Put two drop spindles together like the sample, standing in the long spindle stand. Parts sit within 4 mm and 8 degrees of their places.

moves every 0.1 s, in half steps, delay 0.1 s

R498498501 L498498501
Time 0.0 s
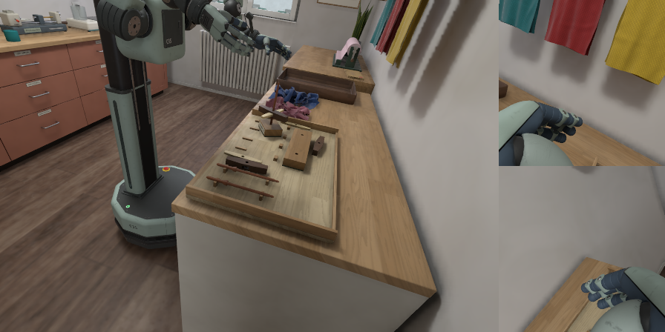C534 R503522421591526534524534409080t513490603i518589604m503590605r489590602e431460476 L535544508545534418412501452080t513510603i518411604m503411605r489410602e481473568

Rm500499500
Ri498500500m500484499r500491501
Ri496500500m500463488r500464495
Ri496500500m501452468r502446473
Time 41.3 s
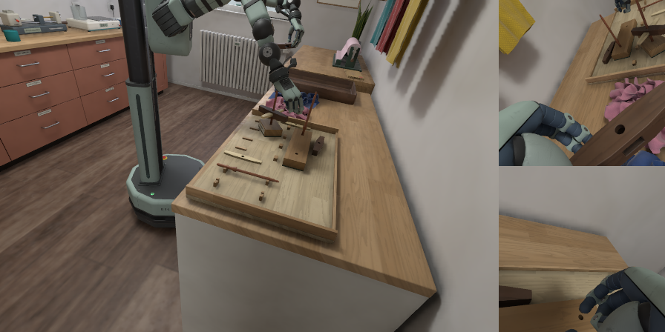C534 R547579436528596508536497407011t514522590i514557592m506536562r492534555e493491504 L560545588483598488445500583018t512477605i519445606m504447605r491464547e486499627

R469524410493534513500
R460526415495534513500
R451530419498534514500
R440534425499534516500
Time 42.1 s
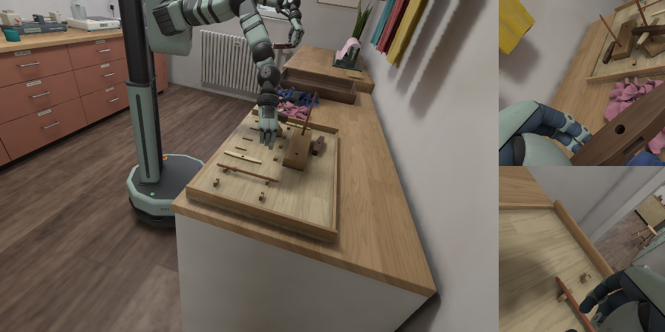C534 R525593403508600498490499400011t514522590i514557592m506536562r492534555e496506487 L560545587483598488445500583018t512477605i519445606m504447605r491464547e486499627

R440528447504526512500
R454520461503520510500
R474510479 Lt503471488i498518493m500513494
hold
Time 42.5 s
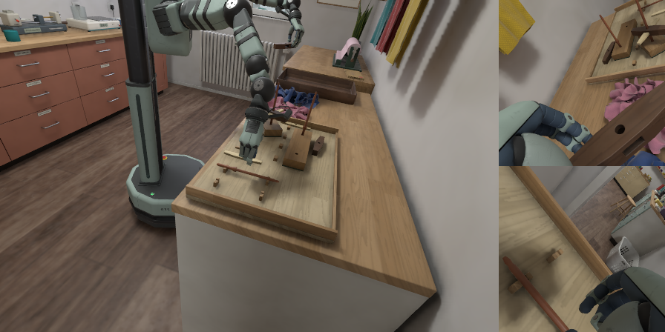C534 R513599392500600500473500404011t514522590i514557592m506536562r492534555e493514476 L560545587483598488445500583018t512477605i519445606m504447605r491464547e486499627

hold
R497496504
R496498502
R493508499500502500500
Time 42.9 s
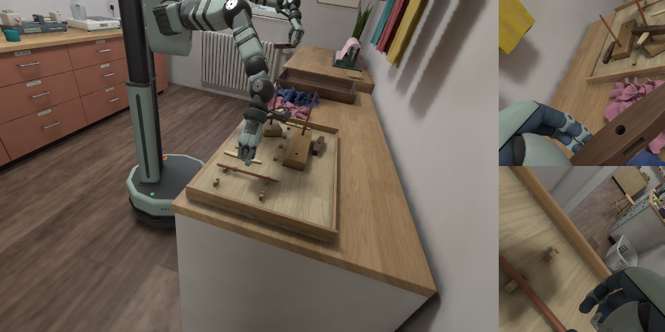C534 R513599392500600500473500404011t514522590i514557592m506536562r492534555e493515476 L560545588483598488445500583018t512477605i520445606m505447605r491464547e486499628

R487518495500504500500t500501500i500498500
R484528495i500498499
R484534495499502498500m500500498r500500499
R487530497t500502500i500499500m500500501r500500501
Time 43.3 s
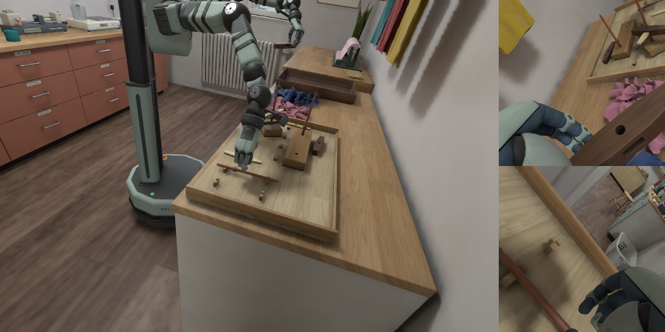C534 R510604391500600500471500404010t515523590i515555591m506536562r492534555e492518474 L560545587483598488445500583018t512477605i520445606m505447605r491464547e486499627

R494526501t500501500i500498500m499500500r500500499
R496516502m500500499r500500499
R499508503i500499500m500500501r500500501
Ri500501500r500500501
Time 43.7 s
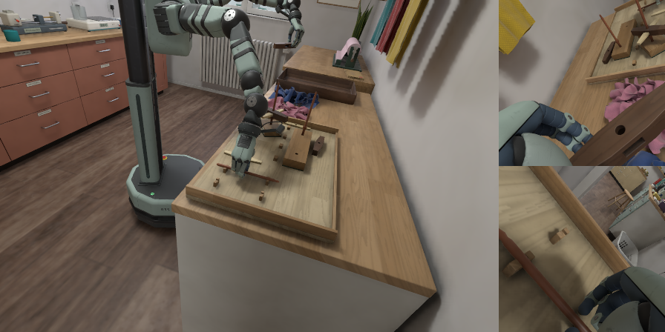C534 R509609391500600500470500404008t515524590i515553591m505536561r492534554e492522473 L560545587483598488445500583018t512477605i520445606m505447605r491464547e486499627

hold
hold
R496496500
R495494498t500501500i500499500
Rt500505500i500496500
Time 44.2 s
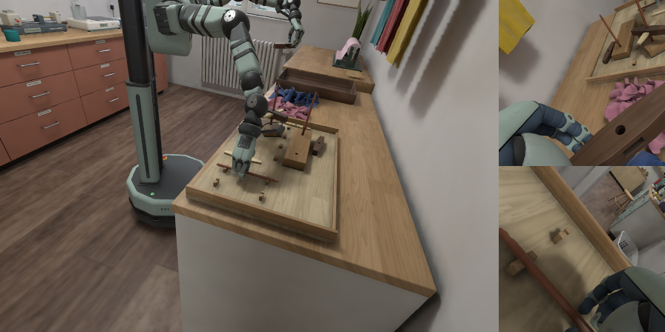C534 R509609391500600500470500404008t515524590i515555591m505536563r492534555e492522473 L560545588483598488445500583018t512477605i520445606m505447605r491464547e486499627

hold
R499498503i500495500
Rt500499500i501495500
Rt500496500i501495500
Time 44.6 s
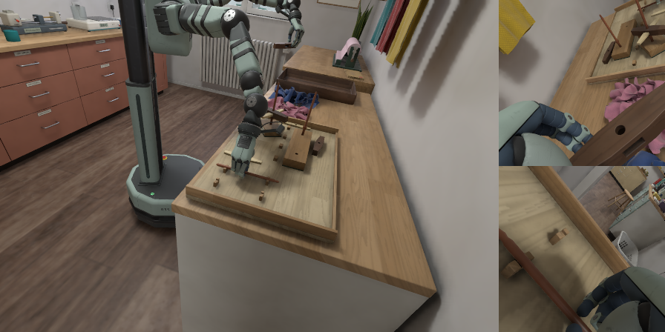C534 R509609390500600500470500404002t514528590i515550591m505536563r492534555e492522472 L560545588483598488445500583018t512477605i520445606m505447605r491464547e486499627

Ri500495500
Ri500495500
Rt500499500i500499500
Rt500503499i500499499m500500498r500500499
